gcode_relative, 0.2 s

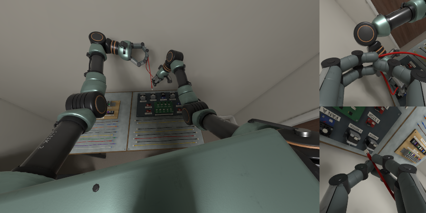R 642 -102 244, 14 45 -88, -48 81 34, 0, tips 0 -6 146, 12 6 147, -12 2 147. L 627 -69 466, -22 -93 -28, -70 35 -62, 0, tips 0 9 129, 12 0 131, -12 0 131. Base. Camera 122 -15 812, 49 -11 -86, -22 -98 0

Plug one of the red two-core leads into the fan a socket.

T1 G91 G1 X-0.1 Y-15.4 Z-5.2 A0.1 B0.0 C-7.6 S0.0
T2 G91 G1 X2.5 Y2.5 Z-13.1 A0.0 B0.0 C1.6 S0.0
